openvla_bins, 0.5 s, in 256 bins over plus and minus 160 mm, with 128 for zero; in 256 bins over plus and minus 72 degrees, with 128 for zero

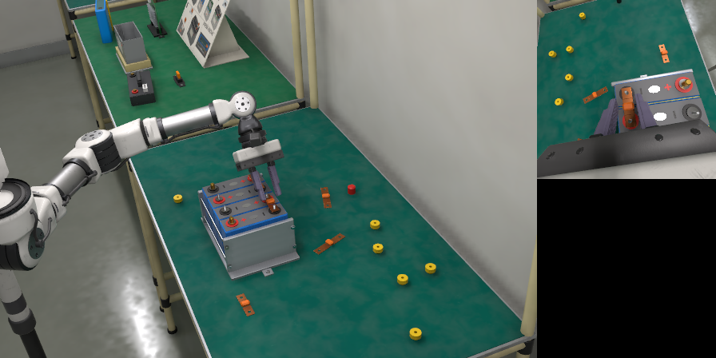R 3 35 1710, 29 96 3, -91 29 -29, 30. Base. Camera 1160, -8 -82 -57

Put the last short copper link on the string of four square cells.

124 129 109 129 99 111 85 128 128 128
